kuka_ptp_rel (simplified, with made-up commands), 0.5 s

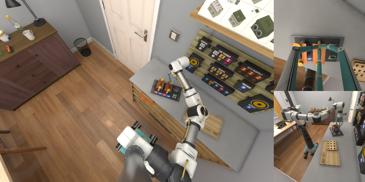R joints 79 0 -74 66 71 -99 162, 658 100 106, 0 0 -100, -15 -99 0, 8, tips 0 -11 199, 9 6 199, -9 5 199. Torso joints 364. Base. Camera 49 34 1045, 31 26 -92, 63 -77 0

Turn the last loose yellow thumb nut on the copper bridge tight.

PTP_REL {A1 2.84, A2 0.85, A3 -3.90, A4 0.61, A5 4.49, A6 2.01, A7 -43.06}
GRIP(9.7)
SET_index({index_x -2.3, index_y -1.4, index_z -2.2})
SET_middle({middle_x 1.9, middle_y 0.8, middle_z -1.3})
